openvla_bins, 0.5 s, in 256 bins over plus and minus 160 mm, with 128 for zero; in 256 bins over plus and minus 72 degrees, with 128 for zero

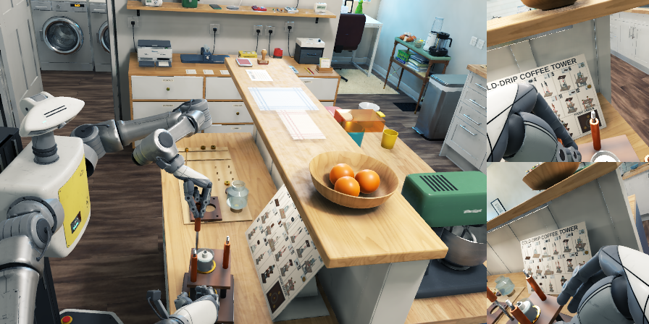R -122 317 1021, -31 -1 95, 95 -9 31, 19, tips 16 33 134, 25 69 135, 6 68 135, -11 69 131. L -132 151 1263, 1 99 14, -98 4 -19, 0, tips 18 -45 135, 18 -57 136, 7 -48 68, -11 -46 61. Base. Camera 1888, 8 -86 -50

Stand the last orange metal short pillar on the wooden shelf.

128 128 128 128 128 128 47 128 128 128 128 128 128 128 128 128 128 128 128 128 134 131 125 128 128 0 128 122 126 129 133 126 128 127 127 128 127 128 128 128 128
